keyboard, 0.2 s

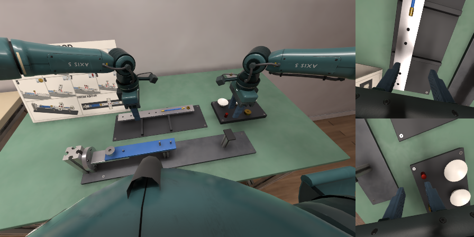R 225 402 379, 0 100 -1, -7 1 100, 40. L -163 406 378, 0 100 0, 18 0 -98, 57. Base. Head -10 50. Camera 485, 0 77 64, 100 0 0

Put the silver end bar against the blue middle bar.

R> d41 f10 w18 q13 L> d36 f13 w20
